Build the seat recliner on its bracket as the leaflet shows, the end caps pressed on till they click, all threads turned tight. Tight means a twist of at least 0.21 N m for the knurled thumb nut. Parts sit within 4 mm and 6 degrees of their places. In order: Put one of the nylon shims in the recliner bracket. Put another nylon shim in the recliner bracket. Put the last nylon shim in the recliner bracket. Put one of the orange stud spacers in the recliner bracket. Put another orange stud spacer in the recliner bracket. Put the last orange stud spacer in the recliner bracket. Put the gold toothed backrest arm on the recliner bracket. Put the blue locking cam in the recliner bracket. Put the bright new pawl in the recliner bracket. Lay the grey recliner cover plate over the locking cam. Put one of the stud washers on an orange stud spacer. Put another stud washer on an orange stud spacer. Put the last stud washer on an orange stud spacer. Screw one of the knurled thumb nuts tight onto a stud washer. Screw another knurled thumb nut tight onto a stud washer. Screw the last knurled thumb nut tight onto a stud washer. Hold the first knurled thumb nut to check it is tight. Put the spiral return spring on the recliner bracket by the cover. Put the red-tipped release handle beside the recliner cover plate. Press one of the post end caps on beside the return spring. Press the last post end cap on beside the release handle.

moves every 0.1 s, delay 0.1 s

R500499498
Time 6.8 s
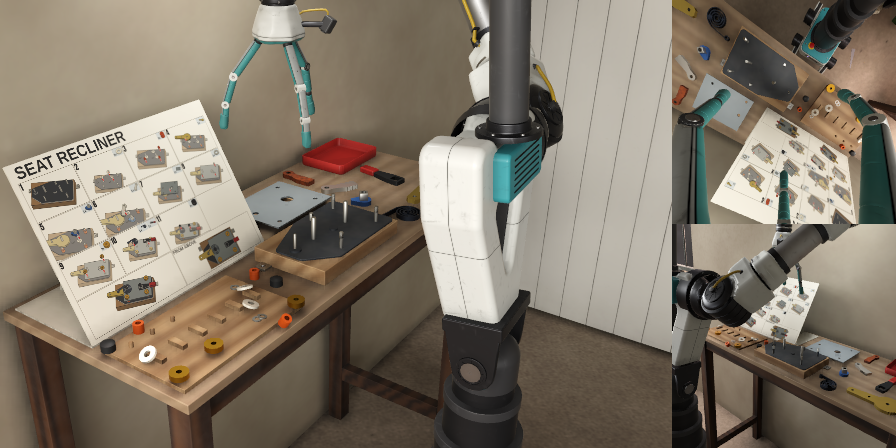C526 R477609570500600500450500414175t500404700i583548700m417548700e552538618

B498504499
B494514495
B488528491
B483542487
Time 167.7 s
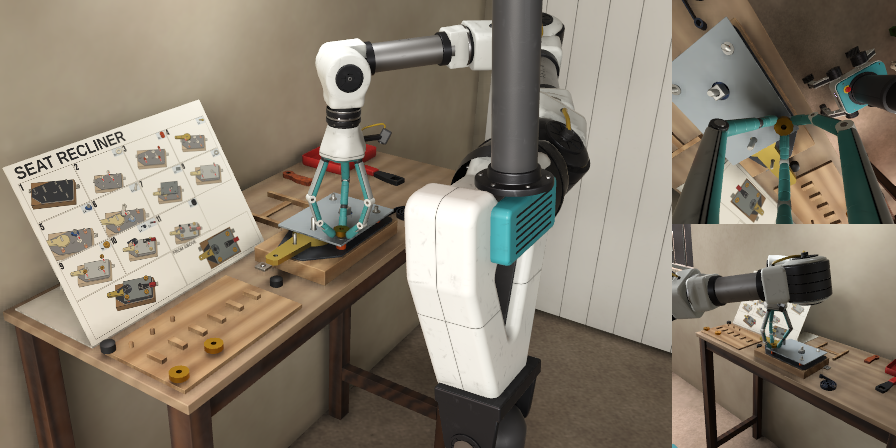C526 R504659569500600499469499405023t500482699i515509698m485509698e588580598

R500499499500573500500
R500498498500553500500
R500498499500531500500
hold
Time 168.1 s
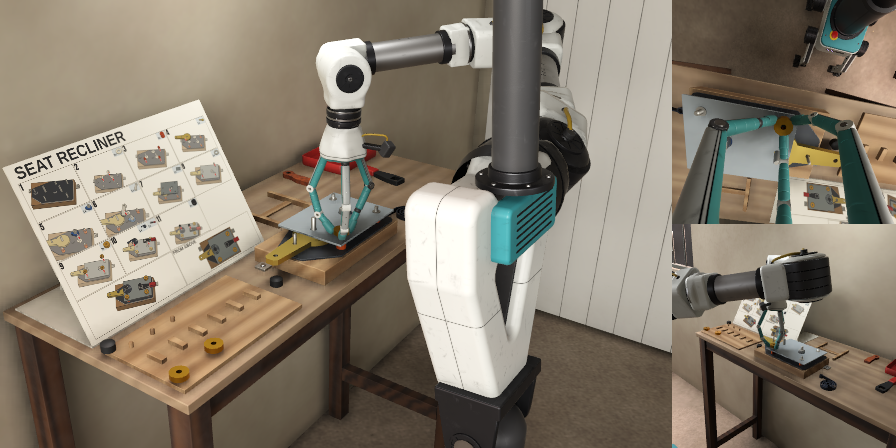C526 R504659569499600500414499449023t500482699i515509698m485508698e588578598

hold
hold
hold
R500498499500499500500t500514496i485489494m515487494
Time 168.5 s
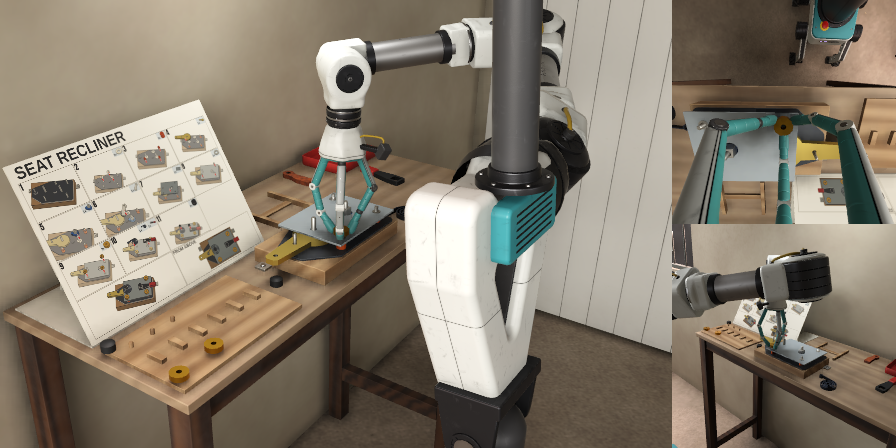C526 R504659569499600500411499455023t500482699i515509698m485509698e588578597

R500498499500494500500t500505498i495496498m505496498
R500498499500475500500t500499500i501500500m499500500
R500499499501453500500t500499500i501501500m499501500e502502500
R500499499501437500500t500499500i501501500m499501500
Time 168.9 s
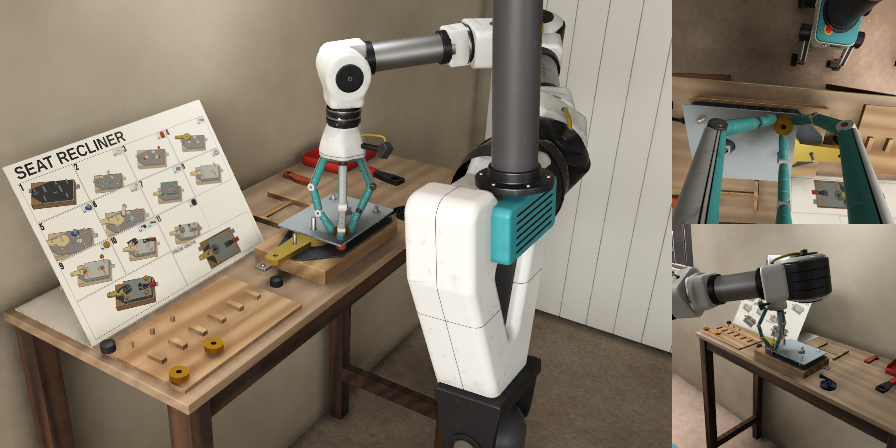C526 R504659570499600499423499437027t500480699i516511698m483509698e588579598

R500499498501429500500t500498500i502500500m498501500
R500499498500426500500m498501500
R501499498500424500500e501505500
R501499499500424500500t500499500i501500500m499501500
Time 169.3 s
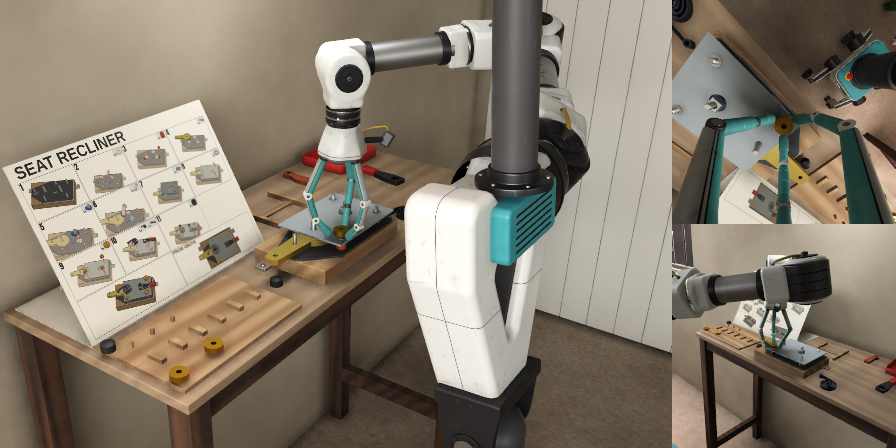C526 R504659569500600499491499400030t500478699i518511699m481510698e588580598

R500498499500424500500t500499500i502501500
R500498498500424500500m499501501e501505501
R500499498501424500500t500499501i502501501m499501501
R500499498501424500500m499501501
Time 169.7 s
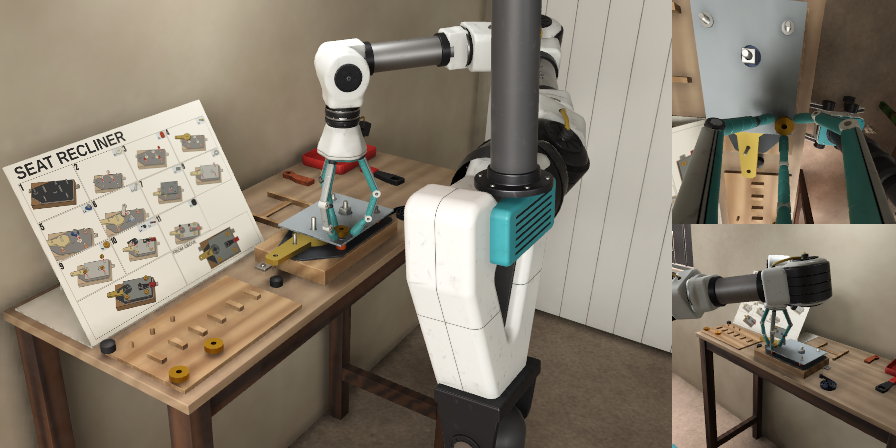C526 R504659570500600499568499426034t500477699i520512699m480511699e587581598

R500499498501424500500t500499500m499501500e502504501
R500499499500424499500
R500499499500424500500
R500499498500424500500e503503500
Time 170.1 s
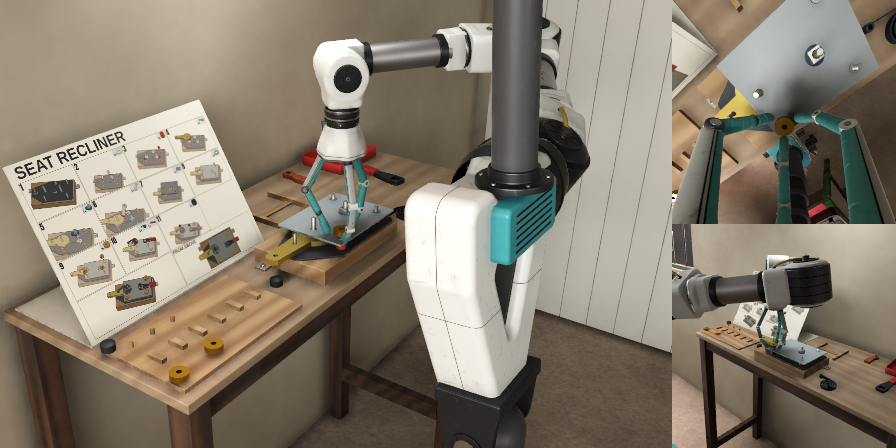C526 R504659570501600500600499501036t500476699i521512700m479512699e587582599

R501499498500424500500
R501498498500424500500
R500498498500424500500e503503500
R500499499500424500500
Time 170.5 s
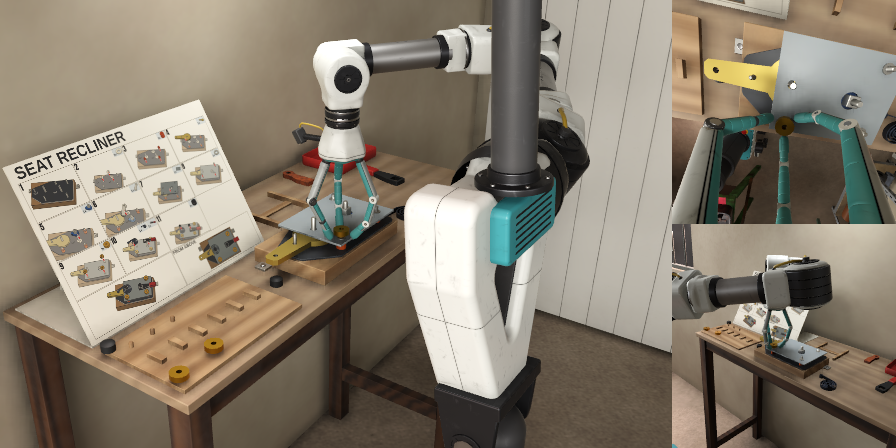C526 R504659569500600501566499575036t500476699i521512700m479512699e587583599

R501499499500424500500
R501499499500424500500
R500499499500424500500e504505500
R500499498501424500500
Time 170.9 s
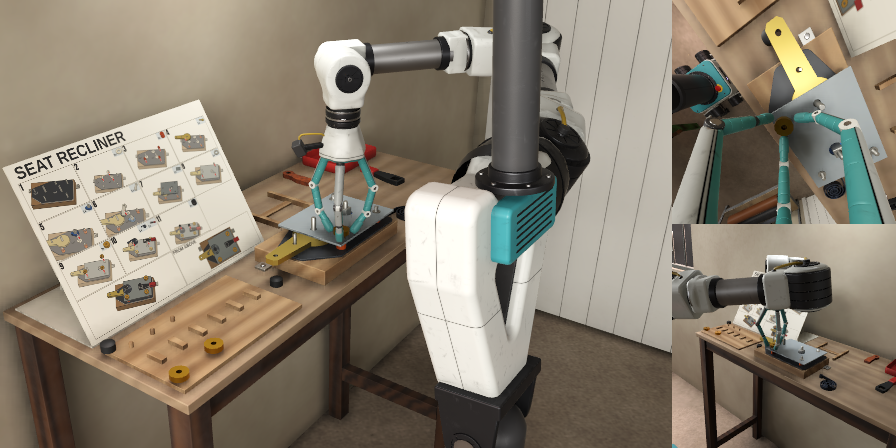C526 R504659570500600501489499599036t500476699i521512700m479512699e587584599

R500499498501424500500
R500498498500424500500e504504500
R501499499500425500500t500502500i498498500m502499500
R500498499500425500500t500504500i496497500m504498500
